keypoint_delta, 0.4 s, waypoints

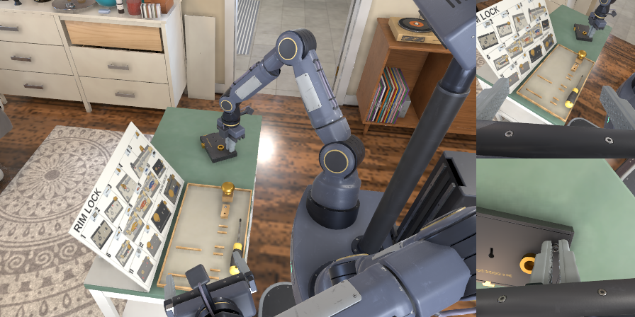R -7 909 1007, 0 100 0, 66 0 -75, 7. L -44 557 296, -22 50 84, 94 -11 32, 110. Base. Camera 948, 2 69 72, 100 -3 0

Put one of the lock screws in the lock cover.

R496500496505500495495500505 L500500499500500500500500500 B500500500
